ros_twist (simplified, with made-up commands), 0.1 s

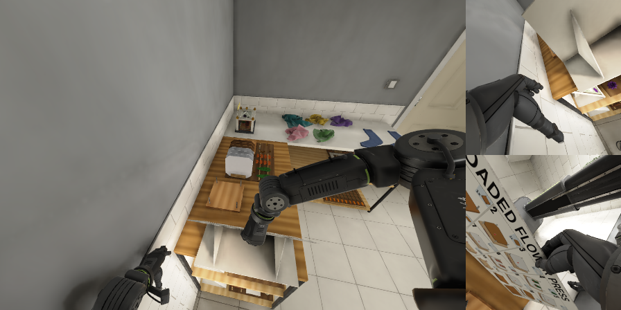R 369 -76 1080, 48 23 -84, -88 14 -46, 0, tips 13 35 104, 20 45 105, 6 44 106, -9 36 47, -18 35 43. L 307 210 982, 0 0 -100, -100 0 0, 81, tips 13 10 103, 18 -89 104, 3 -90 105, -11 -90 102, -24 -88 86. Base. Head -4 39. Camera 137 -5 1594, 77 -5 -63, -6 -100 0

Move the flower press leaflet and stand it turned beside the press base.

right_twist: {linear: {x: -0.028, y: 0.008, z: -0.019}, angular: {x: -0.04, y: -0.13, z: -0.01}}
right_gripper: {position: 0.000}
right_thumb: {thumb_x: 0.000, thumb_y: 0.000, thumb_z: 0.000}
right_index: {index_x: 0.000, index_y: 0.000, index_z: 0.000}
right_middle: {middle_x: 0.000, middle_y: 0.000, middle_z: 0.000}
right_ring: {ring_x: 0.000, ring_y: 0.000, ring_z: 0.000}
right_little: {little_x: 0.000, little_y: 0.000, little_z: 0.000}
left_twist: {linear: {x: 0.000, y: 0.000, z: 0.000}, angular: {x: 0.00, y: 0.00, z: 0.00}}
left_gripper: {position: 0.081}
left_thumb: {thumb_x: 0.000, thumb_y: 0.000, thumb_z: 0.000}
left_index: {index_x: 0.000, index_y: 0.000, index_z: 0.000}
left_middle: {middle_x: 0.000, middle_y: 0.000, middle_z: 0.000}
left_ring: {ring_x: 0.000, ring_y: 0.000, ring_z: 0.000}
left_little: {little_x: 0.000, little_y: 0.000, little_z: 0.000}
cmd_vel: {linear: {x: 0.000, y: 0.000}, angular: {z: 0.00}}
head: {pan: 0.00, tilt: 0.00}
